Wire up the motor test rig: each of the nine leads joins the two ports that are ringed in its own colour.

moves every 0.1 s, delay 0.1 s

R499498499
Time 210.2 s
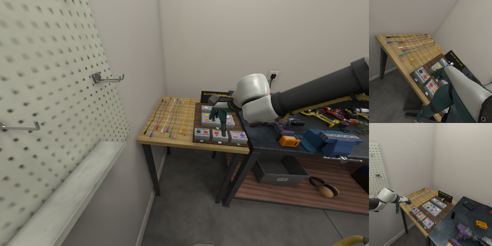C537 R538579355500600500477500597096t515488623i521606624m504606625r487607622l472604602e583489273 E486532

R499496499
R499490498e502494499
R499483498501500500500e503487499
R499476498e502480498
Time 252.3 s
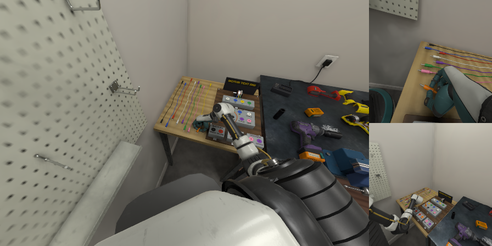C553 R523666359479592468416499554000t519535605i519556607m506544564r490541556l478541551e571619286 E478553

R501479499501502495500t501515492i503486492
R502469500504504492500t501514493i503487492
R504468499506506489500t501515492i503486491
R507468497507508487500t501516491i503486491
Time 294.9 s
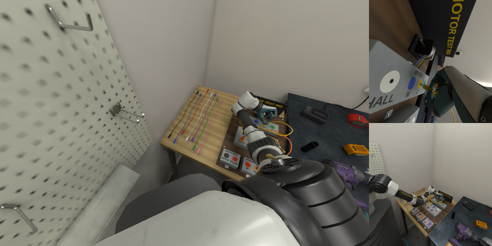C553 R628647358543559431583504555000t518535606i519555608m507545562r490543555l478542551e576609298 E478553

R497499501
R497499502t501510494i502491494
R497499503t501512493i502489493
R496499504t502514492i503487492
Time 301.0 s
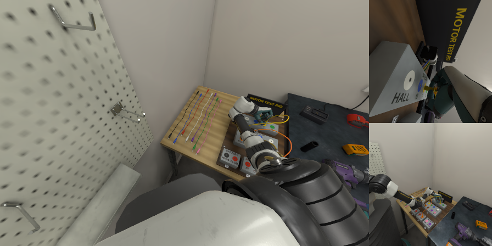C553 R626650361554558439575498566000t517537605i518557609m507545562r490543555l478542551e575612295 E478553

R498498499t500498500i500501500
Rt500496501i500504500
Rt500492500i499509499m500499502r500499501l500499501
Rt500492501i499509499m500499506r501497503
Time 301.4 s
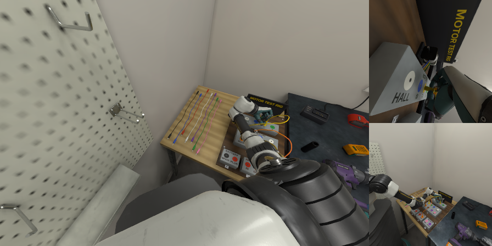C553 R626650360554558439575499566005t517532606i518561609m507545563r490543556l478542551e575612294 E478553

Rt500497500i499505499r500499505l501498505
Rt501500500i500500499m499500506r500499504l501499504
R499497500t501501500m499500506r500499506l501499506
R495489503502501500500r500499505
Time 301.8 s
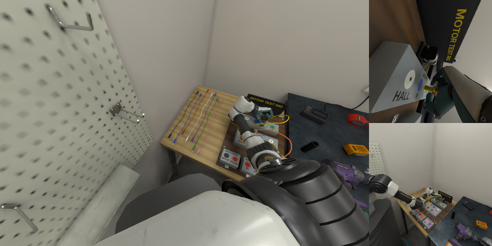C553 R626650360554558439575499566011t517529606i517566608m506544570r490541560l478540555e575612294 E478553

R492480507504502500500r500499505l501499504
R491474509507504499500m500500502r500500502
R492474508510506499500r500500501
R494476507513508499500
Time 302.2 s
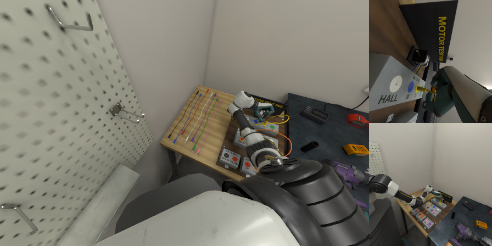C553 R622641364551564442579492561010t518529606i518565608m506544574r490540566l479539560e575611297 E478553

R495477507514509499500
R495479506515510500500
R495481506515510500500
R496482505516509500500
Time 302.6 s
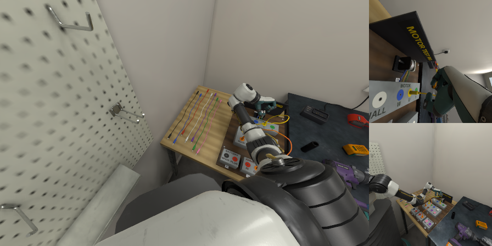C553 R620634368544575451586480547010t518529606i518565608m506544574r490540566l479539560e575608300 E478553

R495483505516509499500
R495484505515510499500
R495487505515510500500
R495490505515509501500
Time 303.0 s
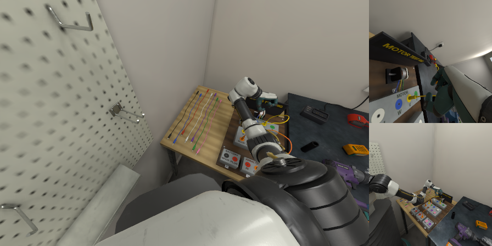C553 R618628371539585463591471529010t518529606i518565608m506544574r490540566l479539560e575607302 E478553

R495492505515509501500
R495494505514509501500
R495496505512508501500
R496498503508505500500
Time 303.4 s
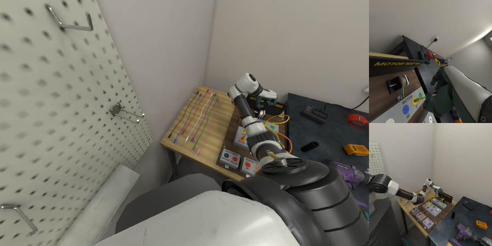C553 R617626373534591475594468512010t518529606i518565608m506544574r490540566l479539560e575606303 E478553

hold
hold
hold
B501498505
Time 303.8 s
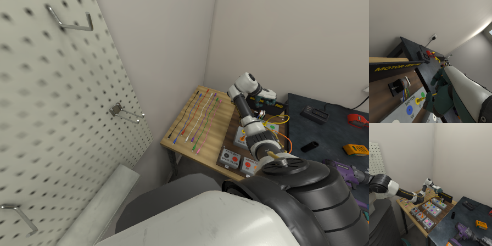C553 R616627374533592479594468508010t518529606i518565608m506544574r490540566l479539560e574606303 E478553

B504493518
B509487536
B513481551
B515478560
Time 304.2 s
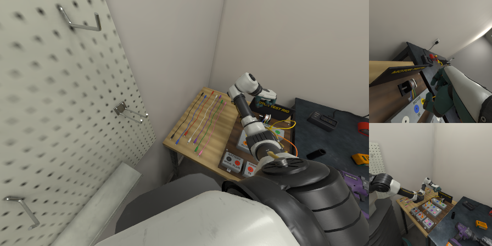C553 R617626375533592479594468508010t518529606i518565608m506544574r490540566l479539560e575606305 E478553

B516477563
B514479557
B511483546
B506490529
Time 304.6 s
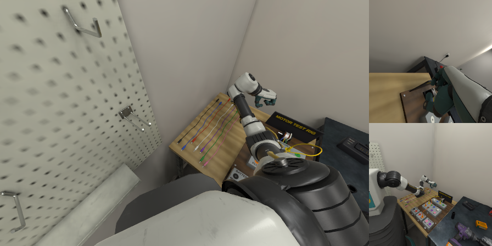C553 R616627374533592478594468508010t518529606i518565608m506544574r490540566l479539560e574606300 E478553

hold
hold
hold
hold
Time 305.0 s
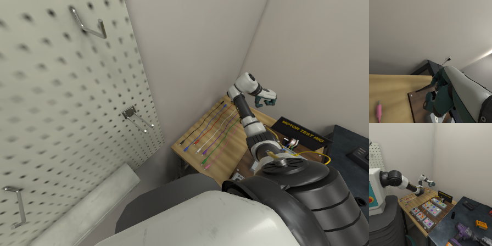C553 R616626374534592479594467508010t518529606i518565608m506544574r490540566l479539560e575606303 E478553

hold
hold
hold
hold
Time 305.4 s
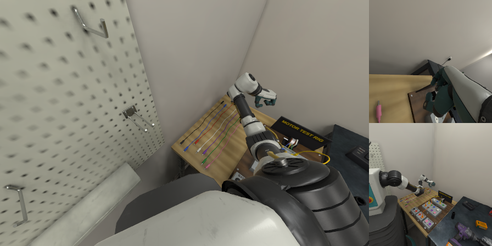C553 R616627374533592478594468508010t518529606i518565608m506544574r490540566l479539560e574606303 E478553

hold
hold
R497503501506504501500
R495510504512508502500
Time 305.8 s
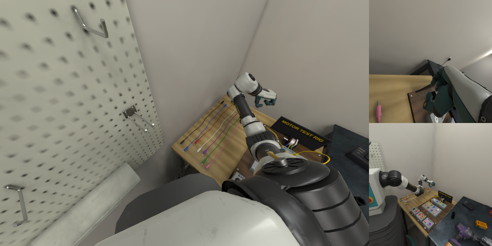C553 R616627375533593480595468505010t518529606i518565608m506544574r490540566l479539560e574606303 E478553

R494515506515510503500
R494518506516511503500
R493521505517512503500
R493524505516512504500
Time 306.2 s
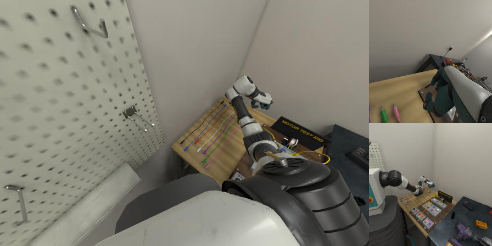C553 R614634378528596495595472486010t518529606i518565608m506544574r490540566l479539560e572607303 E478553

R493525505516511504500
R493525505516511504500
R493527504516511504500
R493527504516511504500
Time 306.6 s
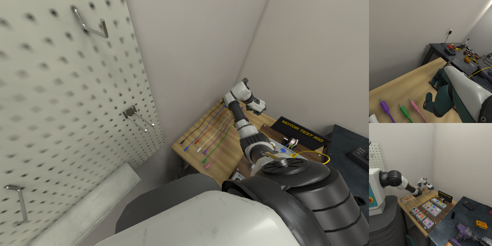C553 R610647381522596516592485463010t518529606i518565608m506544574r490540566l479539560e569609303 E478553

R493526503515511504500
R493526502514510504500
R496522502510507502500
R497518501506504501500
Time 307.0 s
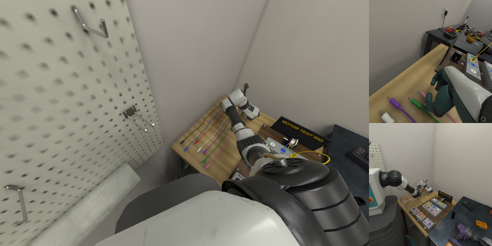C553 R608659384521593531586497449010t518529606i518565608m506544574r490540566l479539560e566611302 E478553

R498510500504502501500
R499504499
hold
hold
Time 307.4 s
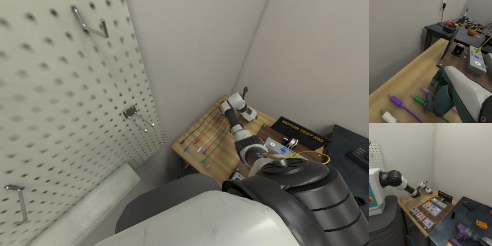C553 R608662384521592533585500447010t518529606i518565608m506544574r490540566l479539560e565612301 E478553

hold
R499498499
R499498499500501500500
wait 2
R498503498
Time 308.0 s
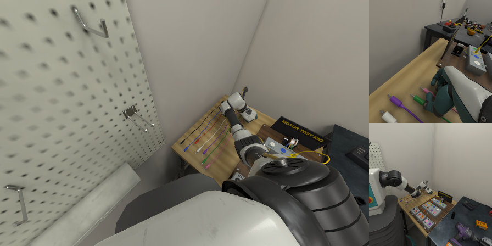C553 R608662384521592533584500446010t518529606i518565608m506544574r490540566l479539560e564612302 E478553

R496507498
R497508498
R498505499
R499502499
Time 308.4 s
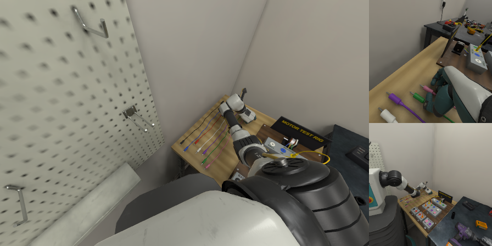C553 R607665384521592533584500446010t518529606i518565608m506544574r490540566l479539560e563612302 E478553

hold
hold
Rt500500501
Rt500504500i501495500
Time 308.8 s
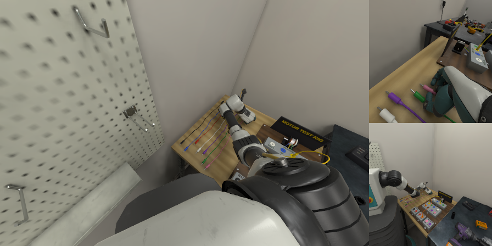C553 R607666384521592534584500446010t518529606i518565608m506544574r490540566l479539560e563612302 E478553

R500501499
Rt500504500i500495500
Ri500495500
Ri500495500
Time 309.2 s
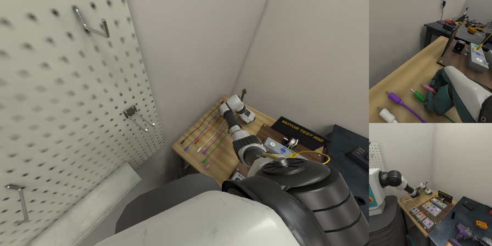C553 R607666384521592534584500446004t518532606i518561608m506544574r490540566l479539560e563612302 E478553

Rt500498500i501495500
Rt500500499i500498499
Rt500505498i501495497m500500498r500500498l500501498
Rt501510496i502492495m500500497r500500497l501500497
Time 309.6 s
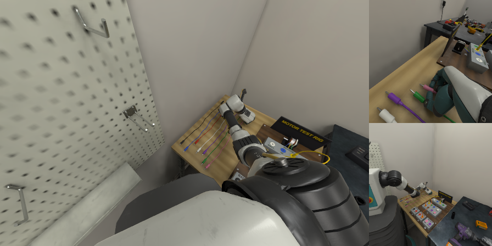C553 R607666384521592533584500446002t518533606i519556607m506544574r490540566l479539560e563612302 E478553

Rt501511496i502491495m500500497l501500497
Ri501491495m500500497r500500497l501500497
Rt501510496i501490495m500500497r500500497
R499494497499500500500t502515493i503486492m500500497l500500498
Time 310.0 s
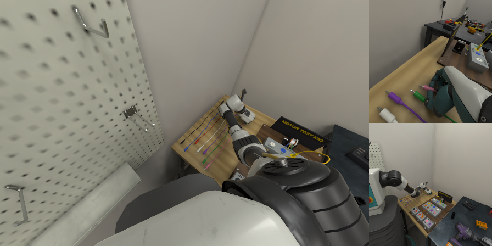C553 R607666384521592533584500446000t517535605i519556607m506544570r490540562l479539556e563612302 E478553

R498484496497498498500t502516492i503485491m500500497r500500497l500500498
R496476494495495496500t502517491i502484490m500500497l500500498
R493473490493492494500m500500497r500501497l500501498
R492473486491489492500
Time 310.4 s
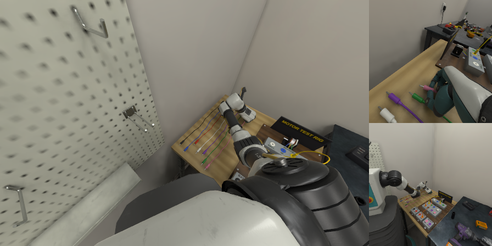C553 R606661383522593530586496449000t517536606i519555608m506544567r490540559l479539554e564613301 E478553

R491473484490488491500i503484489m500500497l500501499
R490473484490488490500
R490474484490487490500m500501498r500501499l500501499
R490474483489487491500
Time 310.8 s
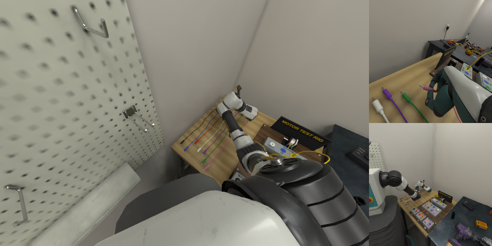C553 R603650377530593522592479466000t517536606i519555608m506544563r490541557l478540552e567616294 E478553

R490474483489487491500
R491474483489488490500r499501499l500501499
R491475482489488490500
R491475483490487491500
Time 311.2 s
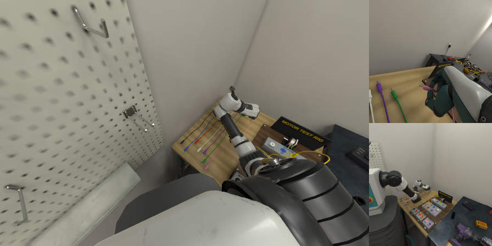C553 R599639369540591513591461491000t517536606i519555608m506545563r490542556l478542551e570620286 E478553

R492475483490487491500
R494476484489488491500
R494477485488488491500
R495479486489488492500
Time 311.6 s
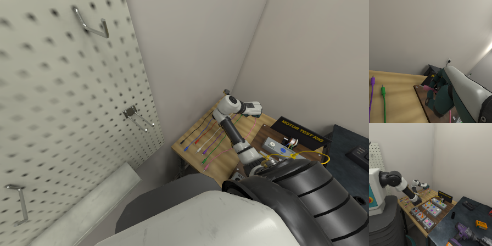C553 R597630362549587508586451512000t517536606i519555608m506545563r490542556l478542551e572620281 E478553

R496481486489489493500
R498485489491492494500
hold
hold
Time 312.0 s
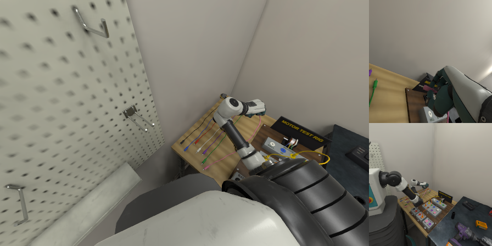C553 R596622357557582503577445533000t517536606i519555608m506545563r490542556l478542551e577620276 E478553

R498499500
hold
B498502497
B492508487
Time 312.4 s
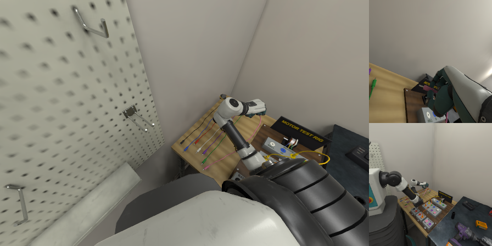C553 R596622356557582503577445533000t517536606i519555608m506545563r490542556l478542551e576620276 E478553

Rr500501500 B483516472
B475525458
B468532447
B463537439
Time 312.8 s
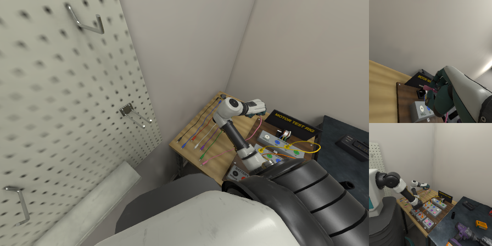C553 R595622355557582502577446533000t517536606i519555608m506545563r490543556l478542551e575620269 E478553

B461541433
B461541432
B463539435
B466535442
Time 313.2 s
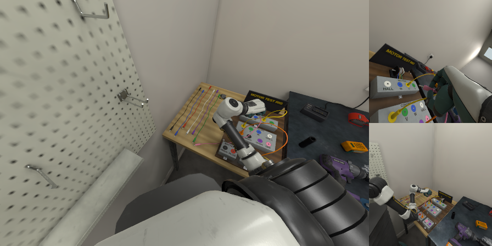C553 R595622357557582503577445533000t517536606i519555608m506545563r490543556l478542551e576620272 E478553

B472529452
B479521464
B488512479
hold
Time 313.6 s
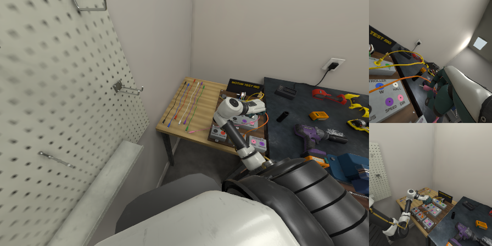C553 R596622358557582503577445533000t517536606i519555608m506545563r490543556l478542551e577620278 E478553

hold
hold
hold
hold
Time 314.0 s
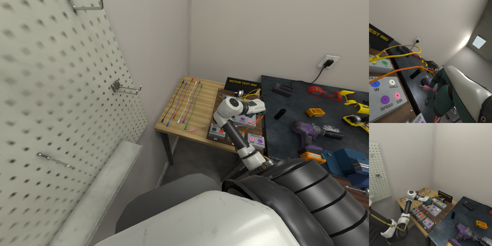C553 R596623356557582502577446533000t517536606i519555608m506545563r490543556l478542551e576620275 E478553

hold
hold
hold
hold
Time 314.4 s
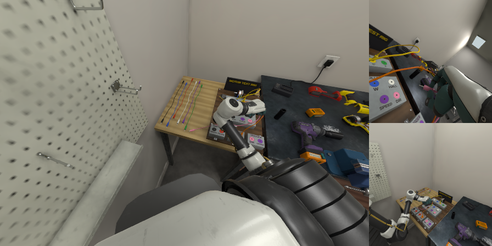C553 R596622357557582503577445533000t517536606i519555608m506545563r490543556l478542551e576620276 E478553

hold
hold
R498495493495496498500
R499493487490492495500
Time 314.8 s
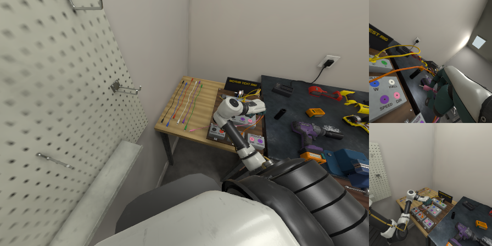C553 R596622356557582502577446534000t517536606i519555608m506545563r490543556l478542551e577620275 E478553

R500493484487490494500
R501495484486490494500
R501498484485490495500
R501501484484491495500
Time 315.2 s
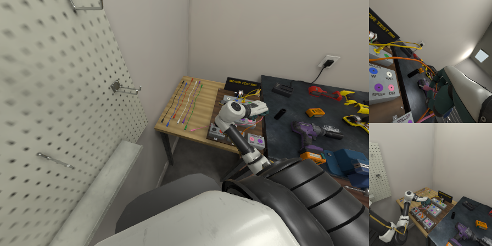C553 R596620350564577496566448554000t517536606i519555608m506545563r490543556l478542551e583618269 E478553

R501503484484491496500
R501506484484491496500
R502509485484491496500
R502512487484491497500
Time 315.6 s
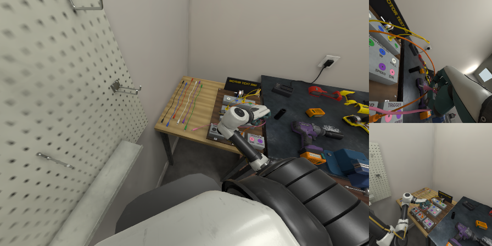C553 R598622343570571487554460574000t517536606i519555608m506545563r490543556l478542551e589615263 E478553

R502515489484491498500
R502517490484491498500
R502518491484491498500
R503520492484491498500
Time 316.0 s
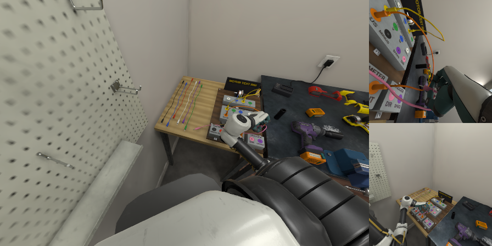C553 R599628338573565482544475586000t517536606i519555608m506545563r490543556l478542551e592613258 E478553

R503522494486492499500
R502523495489493499500
R500523497493496500500
R499520498497498500500
